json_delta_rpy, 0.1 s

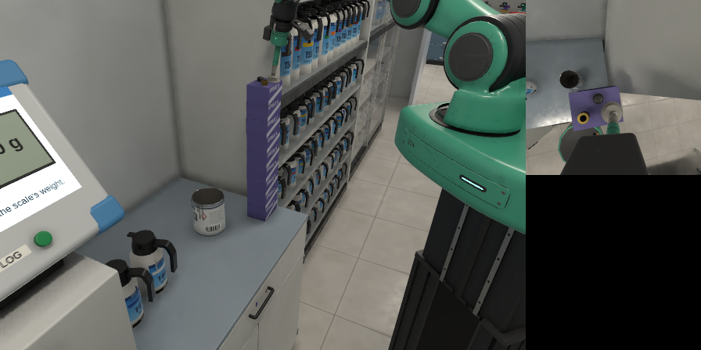R 164 -666 490, 4 -26 -96, -74 -65 15, 0. Camera 563 440 816, -28 -82 -49, -95 31 1

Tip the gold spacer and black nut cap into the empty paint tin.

{"arm": {"position": {"x": 0.3, "y": 0.2, "z": 5.5}, "rotation": {"roll": -0.9, "pitch": -0.2, "yaw": 0.0}}}
